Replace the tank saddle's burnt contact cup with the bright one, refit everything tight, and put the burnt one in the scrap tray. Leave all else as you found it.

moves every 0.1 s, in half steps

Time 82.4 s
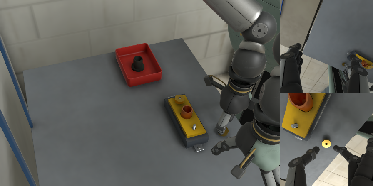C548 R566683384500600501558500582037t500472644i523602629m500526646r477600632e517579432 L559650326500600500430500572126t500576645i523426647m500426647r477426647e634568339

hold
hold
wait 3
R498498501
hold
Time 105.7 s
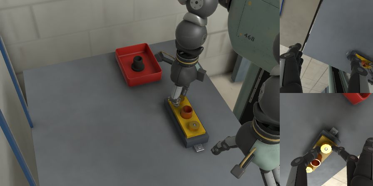C548 R534680406500600500549500587027t500476645i523601630m500521647r477602630e497579464 L559650326500600500430500572126t500576645i523426647m500426647r477426647e634569339

Rt500528487i500495504m500460477r500494505
Ri500492506r500494505
R499498503498518501500t500529486i500492506m500460476r500494505
R499498503498548501500t500530485i500493505m500458474r500494505
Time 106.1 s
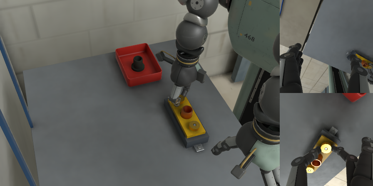C548 R535681405500600500558500581022t500478644i523593637m500518646r477595635e497580464 L560650326500600500430500572126t500576645i523426647m500426647r477426647e634569339

R499498503500570500500t500533483i500493504m500455470r500493505
R498498504500578500500t500532483i500493504m500456471r500493505e497504499
R499498503499580498500t500529486i500493504m500459475
R500498504500580500500i500493504m500459475r500496503
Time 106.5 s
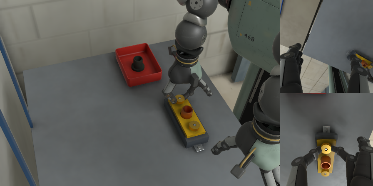C548 R534681406500600500593500536021t500479644i523585642m500518646r477589640e496581464 L559650326500600500430500572126t500576645i523426647m500426647r477426647e634569339

R501498502500560500500i500493504m500458474
R501498502500528500500r500499500
Rr500501499
Rm500459474
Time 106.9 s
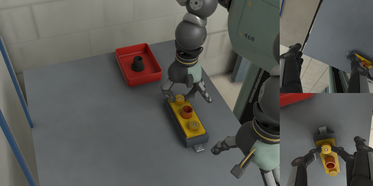C548 R534681406500600500598500518021t500479644i523580645m500518646r477585643e495582464 L559650326500600500430500572126t500576645i523426647m500426647r477426647e634569339

R501498502498502501500
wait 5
R501500502
hold
hold
R501498502500542500500e501500497
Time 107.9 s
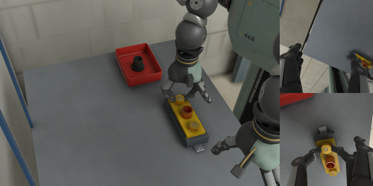C548 R534681406500600500598500518021t500479644i523579645m500518646r477584643e495582464 L559650326500600500430500572126t500576645i523426647m500426647r477426647e634569339

R501498502500574500500
R501500502500556500500
hold
hold
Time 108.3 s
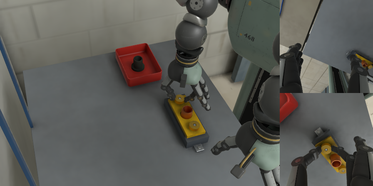C548 R534681406500600500599500484021t500479644i523579645m500518646r477584643e495583464 L559650326500600500430500572126t500576645i523426647m500426647r477426647e634569339

hold
hold
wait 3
R501500502500532500500
R501500502498554501500
